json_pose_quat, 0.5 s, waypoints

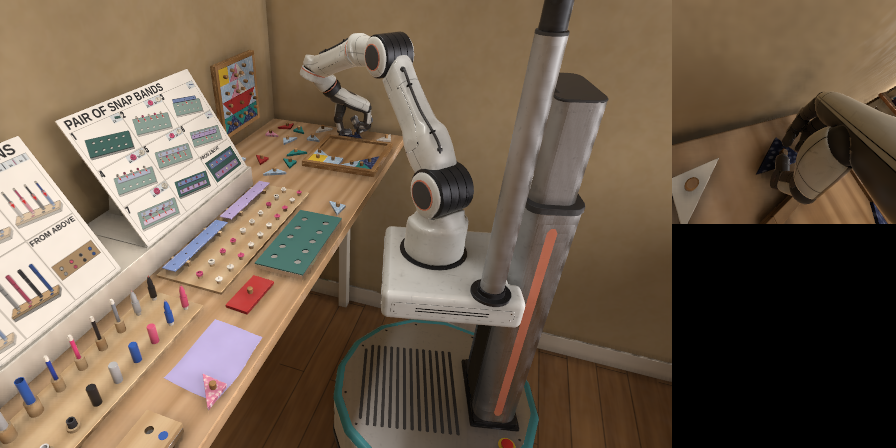R 319 -590 6, -4 -2 -100, -91 -41 5, 4, tips 24 48 154, 26 86 157, 9 62 105, -14 57 94, -30 56 84. Base. Camera 192 991 640, 10 -84 -54, -99 -12 0
{"arm": {"position": [0.319, -0.590, 0.006], "rotation": [0.021, 0.839, -0.544, -0.013], "gripper": 0.004, "thumb": [0.024, 0.048, 0.154], "index": [0.026, 0.086, 0.157], "middle": [0.009, 0.062, 0.105], "ring": [-0.014, 0.057, 0.094], "little": [-0.030, 0.056, 0.084]}, "base": [0.000, 0.000, 0.000]}

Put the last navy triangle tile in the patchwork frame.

{"arm": {"position": [0.319, -0.590, 0.005], "gripper": 0.000, "thumb": [0.024, 0.049, 0.154], "index": [0.026, 0.079, 0.157], "little": [-0.031, 0.056, 0.084]}}
